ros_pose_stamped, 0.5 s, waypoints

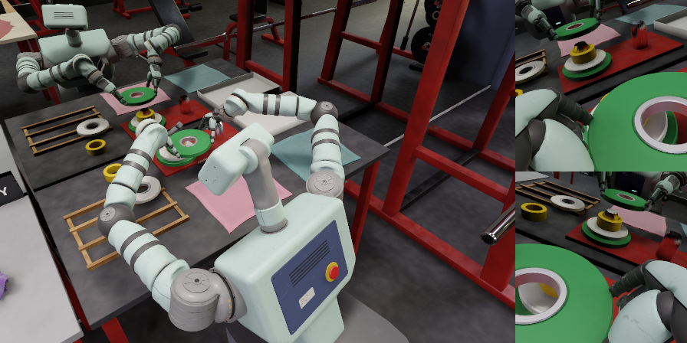R 680 -217 119, 8 49 -87, 98 -18 -1, 54, tips 6 -5 104, 9 86 104, 5 37 53. L 699 -89 119, -5 -49 -87, -99 11 0, 56, tips 5 6 103, 9 -88 104, 5 -37 57. Base. Camera -241 429 840, 55 -55 -63, -71 -70 -1
right_pose: {position: {x: 0.6795, y: -0.2169, z: 0.1194}, orientation: {x: -0.742, y: -0.619, z: -0.195, w: 0.166}}
right_gripper: {position: 0.0540}
right_thumb: {thumb_x: 0.0058, thumb_y: -0.0052, thumb_z: 0.1041}
right_index: {index_x: 0.0087, index_y: 0.0860, index_z: 0.1041}
right_middle: {middle_x: 0.0052, middle_y: 0.0369, middle_z: 0.0534}
left_pose: {position: {x: 0.6986, y: -0.0886, z: 0.1190}, orientation: {x: 0.646, y: -0.720, z: 0.168, w: 0.188}}
left_gripper: {position: 0.0557}
left_thumb: {thumb_x: 0.0050, thumb_y: 0.0060, thumb_z: 0.1034}
left_index: {index_x: 0.0086, index_y: -0.0875, index_z: 0.1037}
left_middle: {middle_x: 0.0052, middle_y: -0.0371, middle_z: 0.0568}
base: {forward: 0.0000, left: 0.0000, turn_left: 0.000}

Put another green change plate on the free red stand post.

right_pose: {position: {x: 0.6781, y: -0.2081, z: 0.1223}, orientation: {x: -0.736, y: -0.626, z: -0.196, w: 0.166}}
right_gripper: {position: 0.0393}
right_thumb: {thumb_x: 0.0128, thumb_y: 0.0071, thumb_z: 0.1069}
right_index: {index_x: 0.0128, index_y: 0.0699, index_z: 0.1076}
right_middle: {middle_x: 0.0052, middle_y: 0.0369, middle_z: 0.0533}
left_pose: {position: {x: 0.6949, y: -0.0915, z: 0.1219}, orientation: {x: 0.640, y: -0.724, z: 0.170, w: 0.193}}
left_gripper: {position: 0.0411}
left_thumb: {thumb_x: 0.0129, thumb_y: -0.0021, thumb_z: 0.1057}
left_index: {index_x: 0.0131, index_y: -0.0786, index_z: 0.1066}
left_middle: {middle_x: 0.0052, middle_y: -0.0372, middle_z: 0.0568}
base: {forward: 0.0128, left: -0.0316, turn_left: 0.002}
